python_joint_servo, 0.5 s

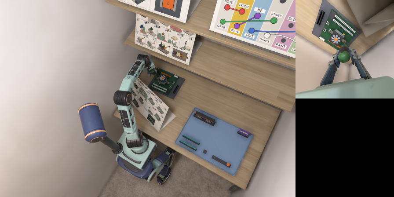R joints -36 25 -22 86 9 58 141, 578 187 194, 23 4 -97, -77 61 -16, 31. Torso joints 261. Base. Camera -117 -563 1800, 26 37 -89, 52 -83 -19
arm.servo_j([-0.629, 0.434, -0.382, 1.502, 0.149, 1.008, 2.462])
arm.gripper.move(0.031)
torso.move(0.261)
base.move(0.000, 0.000, 0.000)

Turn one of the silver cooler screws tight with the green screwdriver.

arm.servo_j([-0.645, 0.449, -0.408, 1.494, 0.168, 1.012, 2.591])
arm.gripper.move(0.024)
